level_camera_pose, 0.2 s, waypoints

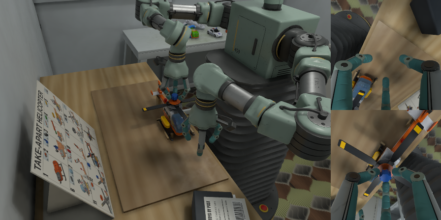R 46 527 837, -1 100 1, 90 0 44, 33, tips 0 -24 146, 21 12 146, -21 12 146. L 122 564 604, 0 100 0, -13 0 -99, 70, tips 0 43 145, 37 -21 145, -37 -22 145. Base. Camera 686, 1 58 81, 100 -2 0
R511632459499600501590500544033t500500500i500500500m500500500 L531641401500600500487500401070t500500500i500500500m500500500 B500500500

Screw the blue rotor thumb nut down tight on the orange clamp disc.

R511632459499600500506500600032m499499500 L531641401500600500488500401070i499500500
